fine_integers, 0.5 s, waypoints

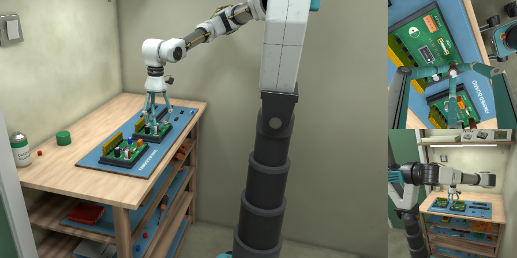R 439 -190 63, -1 6 -100, -58 81 6, 14, tips 0 -12 198, 12 8 198, -12 7 198. Base. Camera 17 828 567, 23 -88 -42, -96 -27 3
43851,-19000,6272,-9520,29816,1005,1380,0,-1192,19754,1215,758,19844,-1158,724,19847,0,0,0

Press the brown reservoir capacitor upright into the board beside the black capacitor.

43916,-19017,5715,-9518,29809,1010,4989,0,1756,18456,-3333,-1593,17095,3391,-1674,17095,8,13,1
